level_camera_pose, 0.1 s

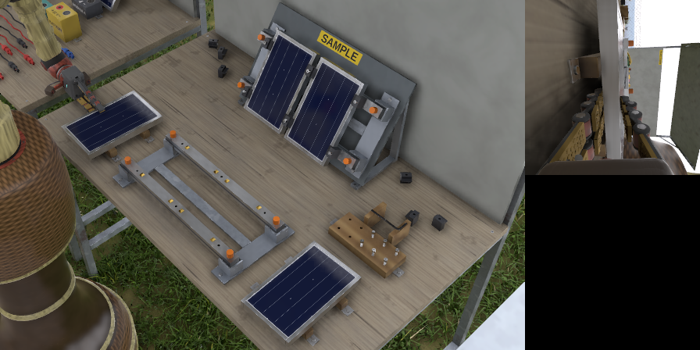R -507 1438 1630, 64 13 -76, 8 -99 -10, 23. Base. Camera 1475, 0 73 69, 100 0 0
R373860657564513424508401490023 B500500500

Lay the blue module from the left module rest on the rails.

R373859657564512424508401492000
